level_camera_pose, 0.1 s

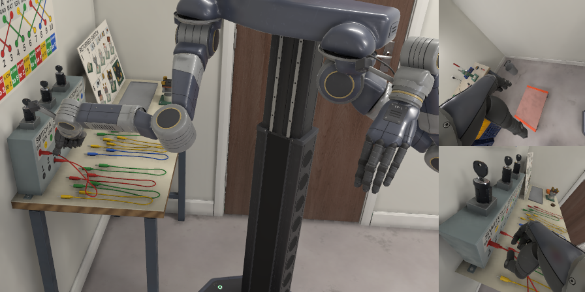R -452 742 1215, -39 92 2, 6 1 100, 6, tips 18 32 106, 18 62 108, 6 43 74, -10 41 66, -21 39 60. L 320 480 765, 0 100 0, 58 0 81, 96, tips 15 12 123, 21 -106 124, 4 -106 125, -13 -107 122, -28 -104 102. Base. Camera 885, 2 50 87, 100 -5 0
R387686554461592502506501600006t500500500i500500500m500500500r500500500l500500500 L580620441500600500558500581096t500500500i500500500m500500500r500500500l500500500 B500500500

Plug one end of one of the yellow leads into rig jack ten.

R389685555461592502506500600007t500499500i500501500l500501500
